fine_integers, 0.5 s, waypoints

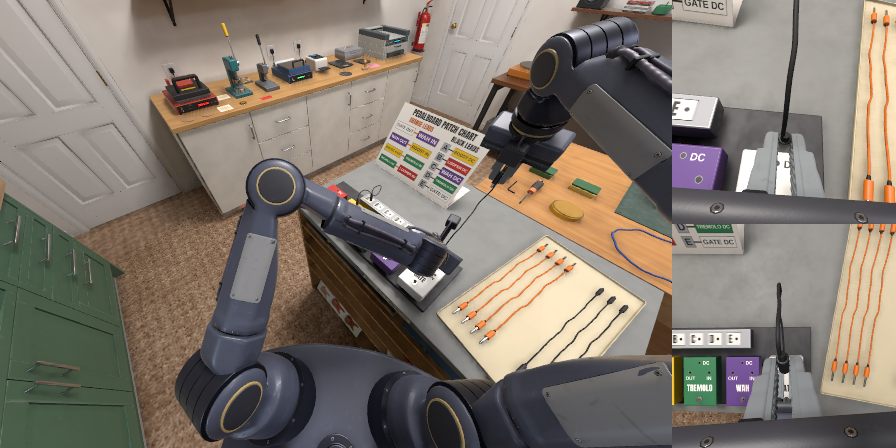R 467 -284 394, 26 -19 -95, -62 -79 -1, 10. L 434 -248 147, 54 -49 -68, -67 -74 0, 10. Base. Camera 50 8 687, 64 8 -77, 12 -99 0
46738,-28385,39421,28461,-9822,4711,978,43449,-24760,14676,24699,-9457,10696,978,0,0,0

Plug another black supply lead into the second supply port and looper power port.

55007,-19111,36499,27954,-8384,7675,0,55071,-8846,16002,25716,-8226,10753,4,23,13,-1
